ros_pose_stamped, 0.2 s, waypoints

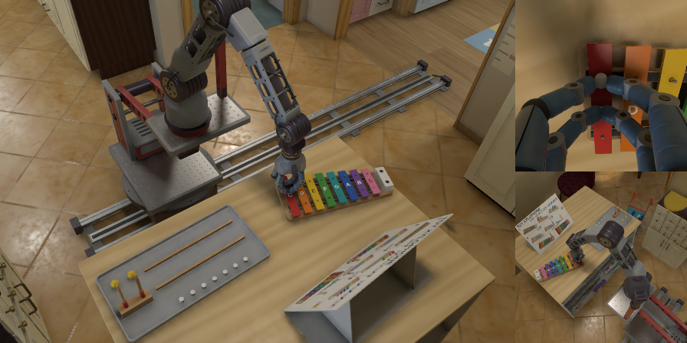R 790 103 59, 0 1 -100, 35 94 1, 8, tips 18 -12 146, 18 12 146, -18 5 145, -18 -6 145. Base. Camera 1509 -539 1204, -54 39 -75, 56 83 2
pose: {position: {x: 0.7898, y: 0.1025, z: 0.0591}, orientation: {x: 0.180, y: 0.984, z: 0.004, w: 0.002}}
gripper: {position: 0.0080}
thumb: {thumb_x: 0.0183, thumb_y: -0.0118, thumb_z: 0.1456}
index: {index_x: 0.0184, index_y: 0.0122, index_z: 0.1458}
middle: {middle_x: -0.0184, middle_y: 0.0050, middle_z: 0.1453}
ring: {ring_x: -0.0184, ring_y: -0.0059, ring_z: 0.1451}
base: {forward: 0.0000, left: 0.0000, turn_left: 0.000}

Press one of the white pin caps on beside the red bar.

pose: {position: {x: 0.7898, y: 0.1025, z: 0.0571}, orientation: {x: 0.180, y: 0.984, z: 0.004, w: 0.002}}
gripper: {position: 0.0000}
thumb: {thumb_x: 0.0183, thumb_y: -0.0009, thumb_z: 0.1416}
index: {index_x: 0.0184, index_y: -0.0028, index_z: 0.1398}
middle: {middle_x: -0.0184, middle_y: -0.0089, middle_z: 0.1383}
ring: {ring_x: -0.0184, ring_y: 0.0091, ring_z: 0.1381}
